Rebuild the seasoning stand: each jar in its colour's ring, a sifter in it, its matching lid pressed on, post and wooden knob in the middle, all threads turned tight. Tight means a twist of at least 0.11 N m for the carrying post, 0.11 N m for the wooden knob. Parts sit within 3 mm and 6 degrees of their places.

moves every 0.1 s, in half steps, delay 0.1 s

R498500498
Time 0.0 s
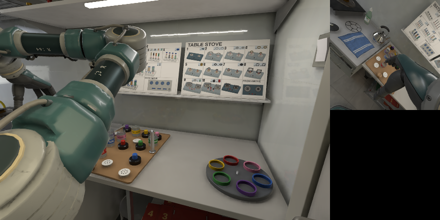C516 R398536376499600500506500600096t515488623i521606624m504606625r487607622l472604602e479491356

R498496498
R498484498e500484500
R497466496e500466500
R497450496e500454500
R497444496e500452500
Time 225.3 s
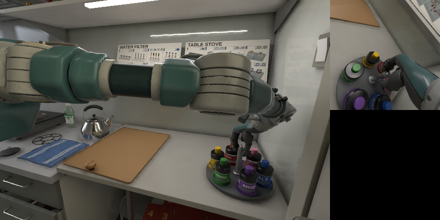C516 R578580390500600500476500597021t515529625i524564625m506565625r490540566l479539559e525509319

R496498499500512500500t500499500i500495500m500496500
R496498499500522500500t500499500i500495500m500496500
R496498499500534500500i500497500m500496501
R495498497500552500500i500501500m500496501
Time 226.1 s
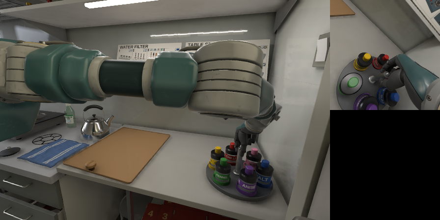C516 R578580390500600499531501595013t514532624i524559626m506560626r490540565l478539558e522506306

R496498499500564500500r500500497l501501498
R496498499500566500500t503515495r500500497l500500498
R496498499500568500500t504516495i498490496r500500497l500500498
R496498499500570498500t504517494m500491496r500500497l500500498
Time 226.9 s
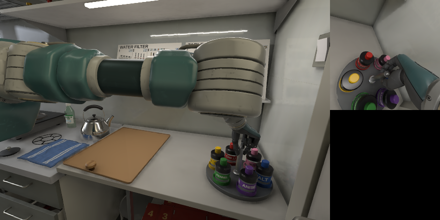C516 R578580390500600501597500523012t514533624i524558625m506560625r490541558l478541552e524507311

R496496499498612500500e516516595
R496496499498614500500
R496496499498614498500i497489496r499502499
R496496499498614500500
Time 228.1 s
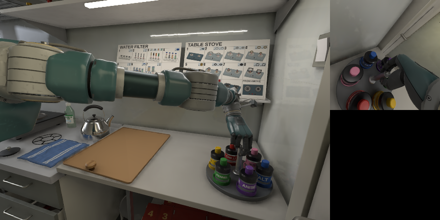C516 R578581390501600500510500401012t514532624i524558625m506559625r490543556l478542551e523516352

R494496499500492502500t500502500i500499500m500499500
R494496499500478502500t500499500i500501500m500501500
R494498499500460502500t500499500m500501500e508488468
R496498499500430500500t500498499i500501499m500502499
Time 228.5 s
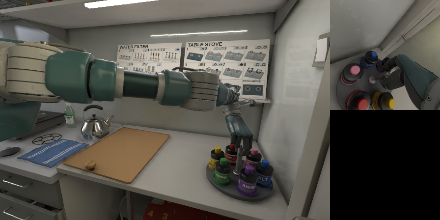C516 R578580390500600500520500402015t514531624i525561626m506561626r490543556l478542551e524515348

R498498498500404500500t500497499i500501499m500502499
R498500498500390502500t500496500i499505499m500505500r500498502l500499502
R497500496500388502500t501498501i499506500m500505500r500499504l500499503
R497498496500390500500i499504500r500497504l501498506
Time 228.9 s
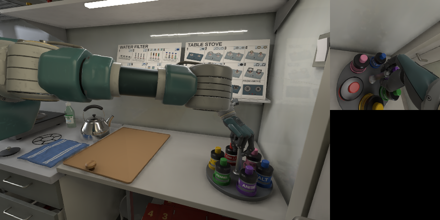C516 R578581390500600500576500435022t514528624i524565625m506565625r490542557l478541552e526511329

R495498497502388500500i500501500m500501500r500499506l500499504
R496498499502388502500i500499500r500500504l500500503
R498498498502390502500r500500504l500500502
R500496498502398500500
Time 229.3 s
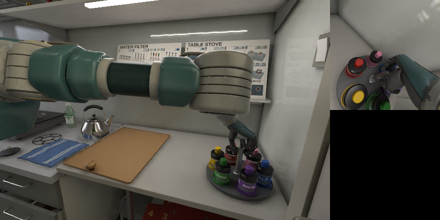C516 R578581390500600500600500497025t515528625i524567625m506567625r490541563l478540557e525508315

R500496498502408500500r500500502l501500501
R500498498502418502500l501500501e492496473
R500498498502428502500r500500501
R502496498502434500500
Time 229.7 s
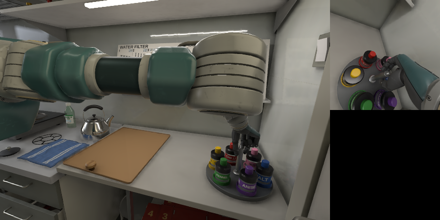C516 R578581390499600499577501564024t515528625i524566625m506567625r490541565l479540559e522505304

R500494498502436500500l500499501
R498498498500436500500
R496498501500436500500
R496498501500434500500
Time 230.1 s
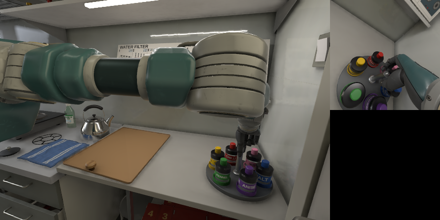C516 R578580389500600500547501588024t515528625i524566625m506567625r490540566l478539560e522505305

R496496499502430500500
R496496501502418500500
R496496501502416500500e515518581
R494498501502442500500
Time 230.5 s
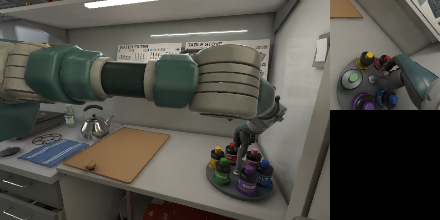C516 R578580389500600500500500600024t515528625i524566625m506567625r490540566l478539560e524508312

R494496501502474500500
hold
hold
hold
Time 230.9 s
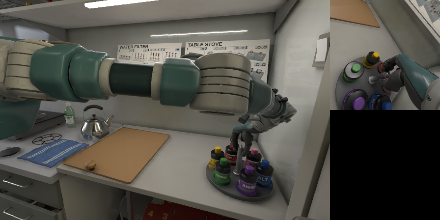C516 R578580390500600501474499596024t515528625i524566625m506567625r490540566l478539560e525509319

hold
hold
R497500496
hold
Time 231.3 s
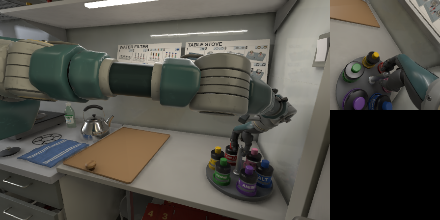C516 R578580390500600501474499597024t515528625i524566625m506567625r490540566l478539560e525509319

hold
hold
R496498499498504500500t500503500i500497500m501497500
R496498499500508500500t500506500i500495500m501495500
